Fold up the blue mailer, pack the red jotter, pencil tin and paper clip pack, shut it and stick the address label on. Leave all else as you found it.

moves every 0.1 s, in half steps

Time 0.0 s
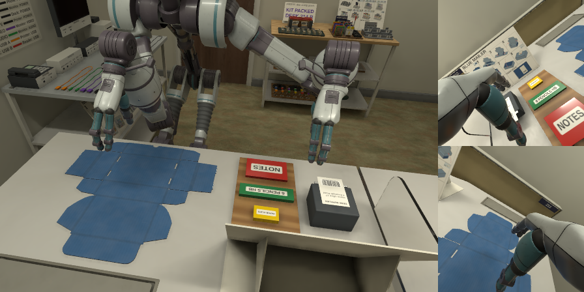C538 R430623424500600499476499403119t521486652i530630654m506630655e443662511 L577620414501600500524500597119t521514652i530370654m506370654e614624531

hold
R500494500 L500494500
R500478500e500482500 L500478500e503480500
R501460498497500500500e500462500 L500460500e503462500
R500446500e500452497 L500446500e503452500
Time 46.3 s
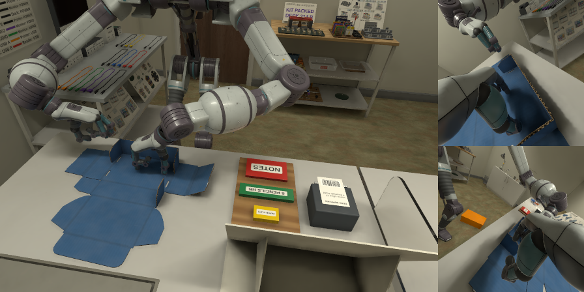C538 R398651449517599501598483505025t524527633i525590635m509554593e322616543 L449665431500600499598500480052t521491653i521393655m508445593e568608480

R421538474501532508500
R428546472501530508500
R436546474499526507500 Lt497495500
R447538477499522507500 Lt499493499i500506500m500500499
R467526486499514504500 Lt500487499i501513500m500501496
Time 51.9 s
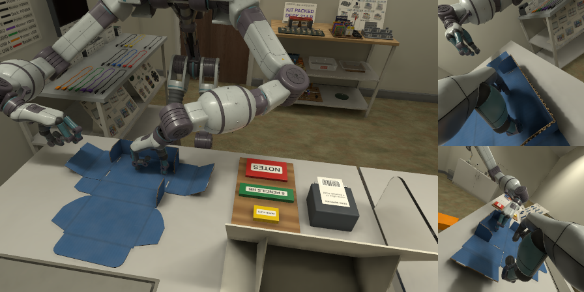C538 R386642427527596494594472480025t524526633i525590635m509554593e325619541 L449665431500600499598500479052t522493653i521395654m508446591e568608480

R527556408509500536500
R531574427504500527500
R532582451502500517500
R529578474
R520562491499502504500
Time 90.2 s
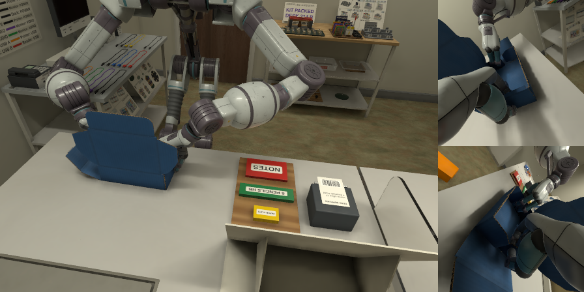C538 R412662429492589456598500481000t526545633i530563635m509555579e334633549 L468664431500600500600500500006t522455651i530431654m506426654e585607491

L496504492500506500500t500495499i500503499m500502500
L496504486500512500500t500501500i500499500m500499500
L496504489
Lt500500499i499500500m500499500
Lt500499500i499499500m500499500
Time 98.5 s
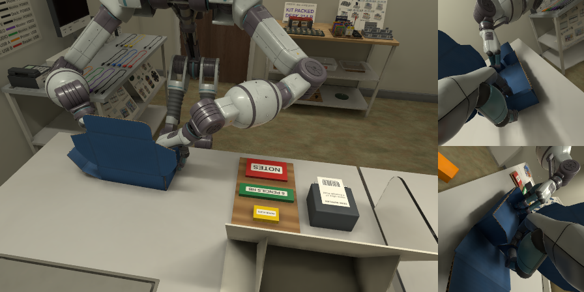C538 R412661429492590456598500481000t525546633i528564635m509555578e333632549 L468661429497600500600503493029t522466653i530418654m506415654e585604489

L498496490499500494500t500496499i500504499
L498498493t500495499i500504499m500504499
L499498494i500504500
Lt500496500i500504500m500503500
Lt500495499i500505499m500504499
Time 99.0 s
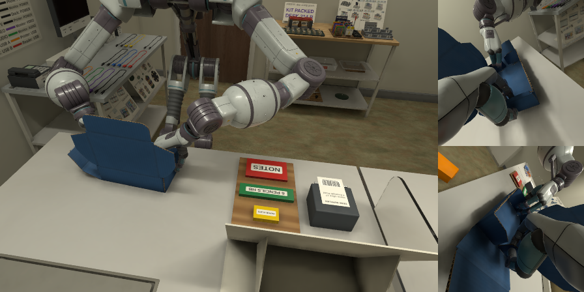C538 R412661429492590456598500481000t525546633i528564635m509555578e333632549 L468660428500600500600500493021t522462652i530422654m506418654e584603487

Lt500494499i500506499m500505500
Lt500492498i500506499m500505499
L497502500t500492498i500505499m500504499
L497506500t501490498i500506499m500505499
L500510500t501490497i500506498
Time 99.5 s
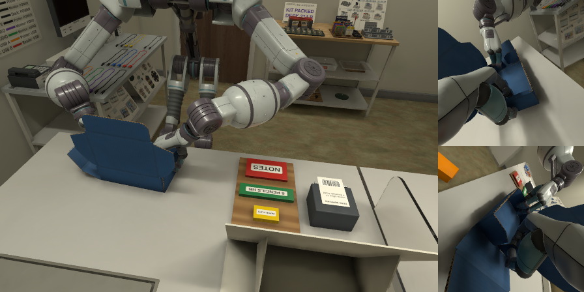C538 R412661429492590456598500481000t525546633i528564635m509555578e333632549 L468661428500600500600500494014t522459652i530427653m505422654e583604487

R501502498 L500514500t501489497i500506498m501504499
L499518502t501488497i500507498m501505499
L497520500t501488497
L497520500t501487496i500506498m500504499
L499520502t502485495i499507498m500504499
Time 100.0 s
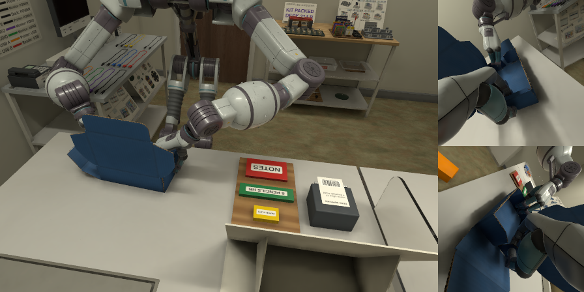C538 R412661429492589456598500481000t525545633i528564635m509555578e334632548 L468662427500600500600500494008t522457651i530431652m506426653e583604487

Lt502484495
Lt502483495i499507498m500504499
Lt503483495
Lt503482494i500508497
Lt503481493m500504498
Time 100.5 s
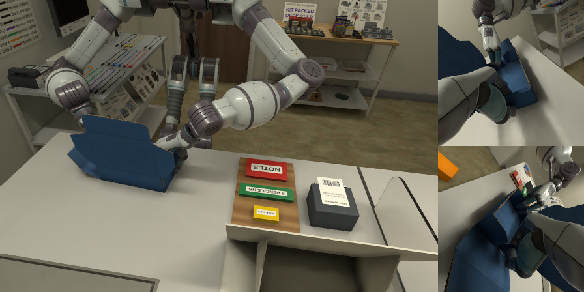C538 R412661429492589456598500481000t525545633i528564635m509555578e334632548 L468662427500600500600500494006t521456651i529432652m506427653e583604488

hold
Lt504480493i500509497m500505498
hold
Rt503521488 Lt502488496i500505498m500503499
L496518502t500499500i500501500m500501500
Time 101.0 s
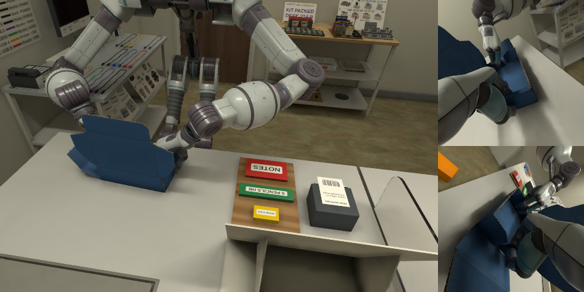C538 R412661429492589456598500481000t525546633i528564635m509555578e334632548 L468662427500600500600500494006t522456651i530432652m506427653e583604488

Lt500501500i500499500m500499500
hold
Lt501499499i500499500m500498500
L500504500t501499499i500499500
L500500500t501502500i500495500m500495500
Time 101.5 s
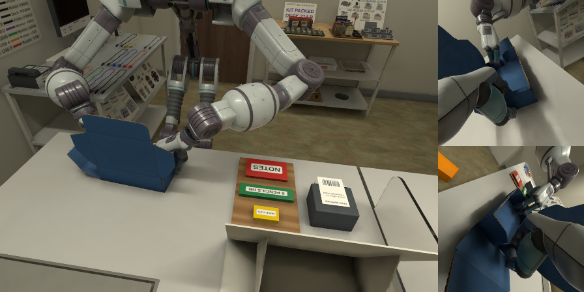C538 R412661429492590456598500481000t525546633i528564635m509555578e334632549 L468664428500600500600500493012t521459651i530429653m506425653e583605488

Lt501507501i500488501m500491501
L498498499t501510501i500485501m500489501
Lt500508501i500486501m500491501
Lt500503501i500496501m500494501
Li500501501
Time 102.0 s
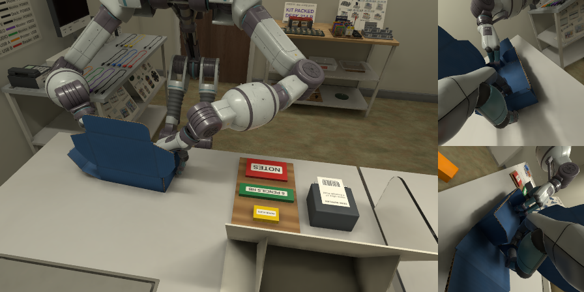C538 R412661429492590456598500481000t525546633i528564635m509555578e334632548 L467663428500600500600500493036t522469653i530413654m506411654e583605488

Lm500500501
Li500502500
Lm500503500
L503504500
Li500501500m500504499
